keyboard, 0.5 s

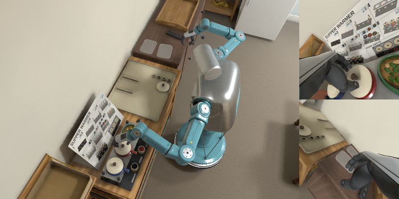R 341 1401 1514, 0 100 0, -98 0 17, 37, tips 15 21 124, 24 73 125, 7 73 125. L -125 1417 639, 0 100 0, 100 0 10, 46, tips 15 -16 125, 22 -77 126, 4 -77 126. Base. Camera 1579, 2 82 57, 100 -3 0

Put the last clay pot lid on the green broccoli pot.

L> d32 r1 w79 e5 z16 thumb 0 1 0 index 0 -2 0 middle 0 -2 0
